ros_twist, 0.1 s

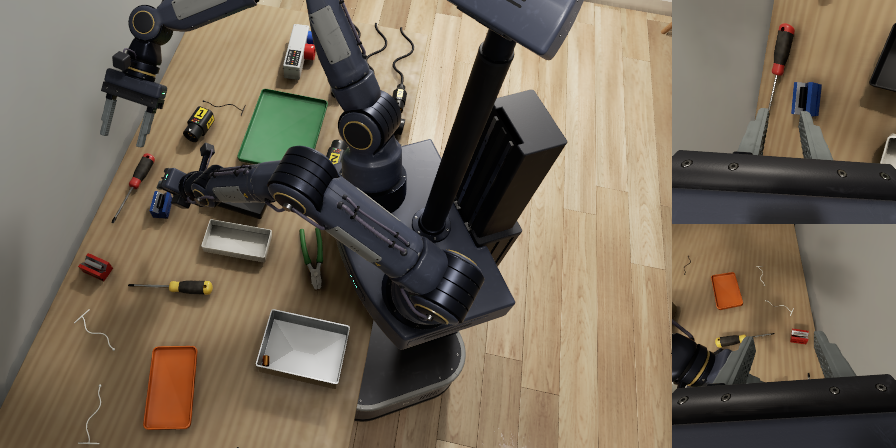R 564 -298 356, 51 60 -62, 83 -54 17, 64. L 518 -289 144, 45 -57 -69, -68 28 -68, 33. Base. Camera 415 501 1290, -18 -44 -88, -95 32 4

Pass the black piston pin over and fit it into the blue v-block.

right_twist: {linear: {x: 0.000, y: 0.000, z: 0.000}, angular: {x: 0.00, y: 0.00, z: 0.00}}
right_gripper: {position: 0.064}
left_twist: {linear: {x: -0.017, y: 0.041, z: 0.070}, angular: {x: 0.00, y: 0.00, z: 0.00}}
left_gripper: {position: 0.040}
cmd_vel: {linear: {x: 0.000, y: 0.000}, angular: {z: 0.00}}
